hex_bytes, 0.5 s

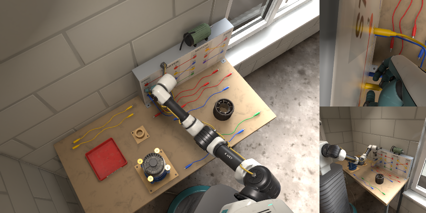R -122 1260 614, -83 55 6, 55 82 17, 11, tips 18 28 106, 17 65 108, 7 43 74, -10 40 66, -22 39 61. Base. Camera 1418, -4 92 39, 100 5 0

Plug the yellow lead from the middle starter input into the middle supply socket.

7CD7FB7AC800800800E188008008008008008007F480A803800800800800800800800800800
